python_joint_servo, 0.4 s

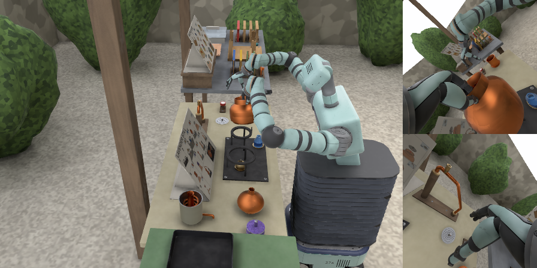R joints 93 95 -52 114 107 -99 90, 563 -338 967, -1 0 -100, 97 -26 -1, 81, tips 13 -10 103, 18 89 104, 3 90 105. L joints 117 49 -58 100 119 -73 32, 511 -63 1037, 6 -16 -99, -33 93 -17, 0, tips 13 -33 104, 18 -43 105, 3 -45 106. Torso joints 105. Base. Camera 572 1501 1922, 9 -82 -57, -100 -9 -2
right.servo_j([1.622, 1.654, -0.906, 1.987, 1.874, -1.727, 1.573])
right.gripper.move(0.081)
right.move_thumb(0.013, -0.010, 0.103)
right.move_index(0.018, 0.089, 0.104)
right.move_middle(0.003, 0.090, 0.105)
left.servo_j([2.034, 0.851, -1.013, 1.740, 2.075, -1.271, 0.565])
left.gripper.move(0.000)
left.move_thumb(0.013, -0.033, 0.104)
left.move_index(0.018, -0.043, 0.105)
left.move_middle(0.003, -0.045, 0.106)
torso.move(0.105)
base.move(0.000, 0.000, 0.000)

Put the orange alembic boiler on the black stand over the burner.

right.servo_j([1.621, 1.655, -0.906, 1.989, 1.873, -1.726, 1.573])
left.servo_j([1.966, 1.006, -0.927, 1.758, 2.245, -1.346, 0.414])
left.move_thumb(0.018, -0.071, 0.079)
left.move_index(0.015, -0.017, 0.088)
left.move_middle(0.005, -0.027, 0.094)
